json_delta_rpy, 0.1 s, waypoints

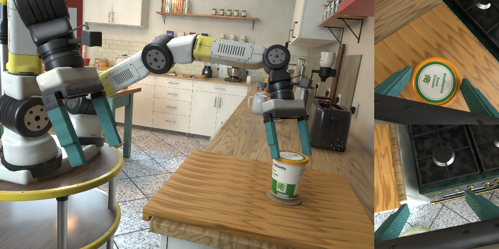R 476 -429 211, 42 0 -91, 0 -100 0, 110. L 834 -48 150, 28 -33 -90, -78 -63 -2, 97. Camera 755 -909 393, -24 94 -23, 96 26 9

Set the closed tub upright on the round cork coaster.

{"right": {"position": {"x": -0.5, "y": -0.1, "z": 0.0}, "rotation": {"roll": -0.1, "pitch": 0.5, "yaw": 0.5}}, "left": {"position": {"x": -0.7, "y": -0.9, "z": -3.8}, "rotation": {"roll": 0.0, "pitch": -0.1, "yaw": 0.1}, "grip": 0.76}}
